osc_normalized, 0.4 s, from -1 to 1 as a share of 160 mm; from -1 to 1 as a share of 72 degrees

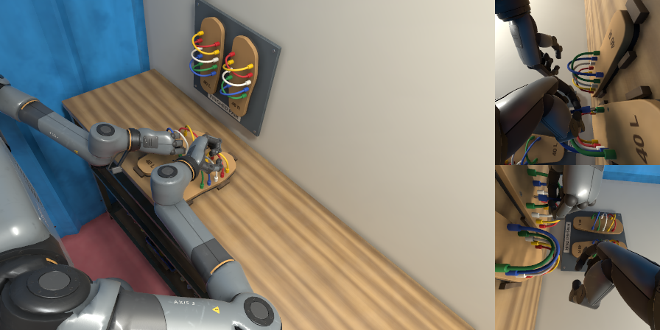R 559 0 137, 84 -23 -50, 42 86 31, 8, tips 17 29 108, 25 63 109, 6 43 75, -13 40 66. L 510 151 76, 77 27 -58, -51 81 -29, 0, tips 18 -36 107, 24 -52 109, 6 -45 63, -14 -43 56. Base. Camera 166 -424 779, 51 42 -75, 75 -65 15

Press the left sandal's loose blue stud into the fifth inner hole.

[0.000, 0.000, 0.000, 0.000, 0.000, 0.000, 0.83, 0.000, 0.000, 0.000, 0.000, 0.000, 0.000, 0.000, 0.000, 0.000, 0.000, 0.000, 0.000, -0.019, 0.007, -0.097, 0.024, -0.061, 0.001, 1.00, 0.000, 0.000, 0.000, 0.000, 0.000, 0.000, 0.000, 0.000, 0.000, 0.000, 0.000, 0.000, 0.000, 0.000, 0.000]
